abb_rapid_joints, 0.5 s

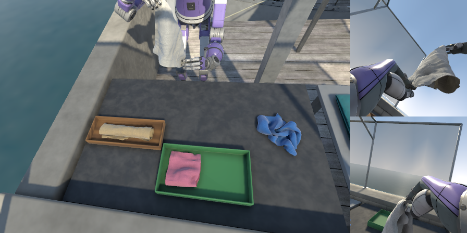R joints 111 24 -32 100 45 -82 52, 613 -52 1298, 46 49 -73, 85 -1 53, 0, tips 16 44 122, 21 57 125, 5 55 125, -13 51 121. L joints 45 -2 -3 83 132 -39 -58, 600 23 1002, 34 -92 20, -66 -38 -64, 0, tips 14 -38 125, 22 -50 126, 3 -47 126, -13 -47 122. Torso joints 396. Base. Camera 1306 151 1647, -51 -17 -85, -15 98 -11
T_ROB_R: MoveAbsJ [110.9,24.5,-31.6,100.4,44.9,-82.1,51.7], vmax, fine, tool0;
T_ROB_R: g_MoveTo 0.0;
T_ROB_R: Set_thumb [16.3,43.9,121.9];
T_ROB_R: Set_index [21.5,56.6,125.2];
T_ROB_R: Set_middle [4.6,54.9,124.6];
T_ROB_R: Set_ring [-12.6,50.8,121.3];
T_ROB_L: MoveAbsJ [45.1,-1.6,-3.4,83.3,131.8,-38.9,-57.7], vmax, fine, tool0;
T_ROB_L: g_MoveTo 0.0;
T_ROB_L: Set_thumb [13.7,-38.3,125.0];
T_ROB_L: Set_index [21.8,-49.8,125.5];
T_ROB_L: Set_middle [3.3,-47.2,125.6];
T_ROB_L: Set_ring [-12.8,-47.1,121.9];
Set_torso [396.1];
Set_base [0.0,0.0,0.0];

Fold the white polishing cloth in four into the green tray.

T_ROB_R: Set_thumb [18.8,66.7,110.4];
T_ROB_R: Set_index [19.6,40.0,117.8];
T_ROB_R: Set_middle [4.8,47.1,120.6];
T_ROB_L: Set_thumb [17.6,-66.7,112.2];
T_ROB_L: Set_index [19.2,-33.5,118.3];
T_ROB_L: Set_middle [4.8,-38.7,120.9];
T_ROB_L: Set_ring [-12.8,-47.4,121.8];
Set_base [0.1,0.1,0.0];
